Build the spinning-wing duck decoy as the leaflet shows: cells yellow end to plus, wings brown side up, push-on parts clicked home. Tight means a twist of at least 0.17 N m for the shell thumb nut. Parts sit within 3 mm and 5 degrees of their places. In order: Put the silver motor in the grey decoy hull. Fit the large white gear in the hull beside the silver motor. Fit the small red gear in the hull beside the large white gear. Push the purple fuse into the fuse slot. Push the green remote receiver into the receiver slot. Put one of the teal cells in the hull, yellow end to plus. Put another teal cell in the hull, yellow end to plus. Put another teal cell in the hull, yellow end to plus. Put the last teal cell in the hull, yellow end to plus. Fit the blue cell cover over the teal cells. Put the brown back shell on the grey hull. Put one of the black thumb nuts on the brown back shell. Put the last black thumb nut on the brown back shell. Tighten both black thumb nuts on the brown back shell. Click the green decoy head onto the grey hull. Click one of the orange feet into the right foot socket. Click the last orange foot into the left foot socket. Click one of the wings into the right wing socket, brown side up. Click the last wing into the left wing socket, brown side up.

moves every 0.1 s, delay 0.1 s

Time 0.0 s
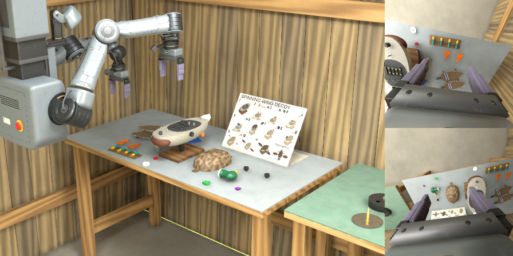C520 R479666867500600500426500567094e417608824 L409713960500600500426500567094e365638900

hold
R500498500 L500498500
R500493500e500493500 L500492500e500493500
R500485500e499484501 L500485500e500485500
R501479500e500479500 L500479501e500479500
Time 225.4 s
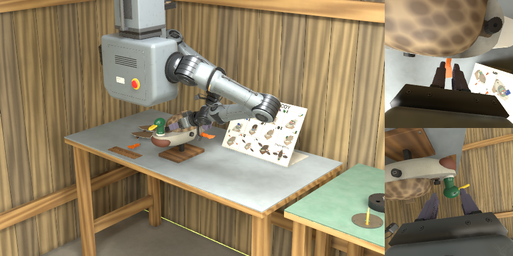C520 R480734904434543561432500427053e575682808 L519752948481597517567500574020e476643960

L505467509500497499500
L506457513501492497500e490470506
L503451517503489495500e485457505
L499450519503488493500e479458509
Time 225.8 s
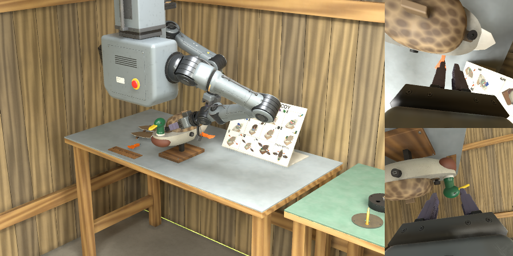C520 R480734904434543561432500427053e575682808 L521735952483597517561496579020e473633962

L489456524503487493516e470465517
L477464528502485493500e462466520
L467479529502484492500e456475525
L459495527502483491500e452490530
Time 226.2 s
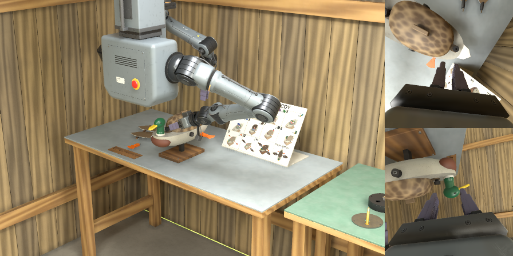C520 R480734904434543561432500427053e575683808 L514717963491598519541487590020e460616968

L455509524502483491500
L455518520502483491500
L455524517501482490500e451521528
L456526515501481490500
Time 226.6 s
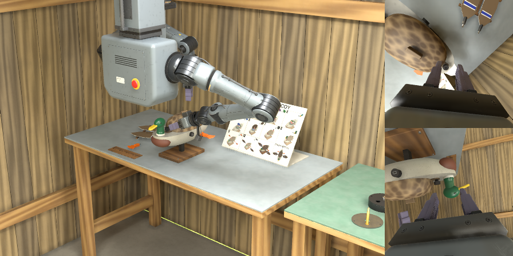C520 R480734904434543561432500427053e575682808 L494722973500598521514480597036e439615982

L457529513501482490500
L458531511500482490500e447531517
L458532509499482490500e441541514
L459532508499482490500e436547508
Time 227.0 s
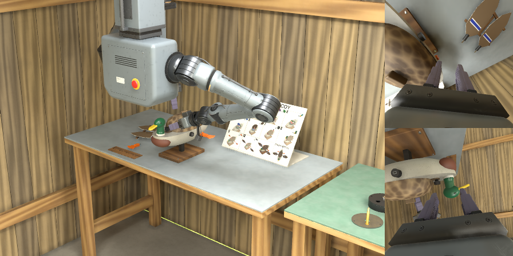C520 R480734904434543561432500427053e575682808 L475735979509597522482480596036e416627991

L459533507499483490500e434544499
L459534506499484490500e432539490
L458533504499484490500e432531482
L459533502498485491500e435525476
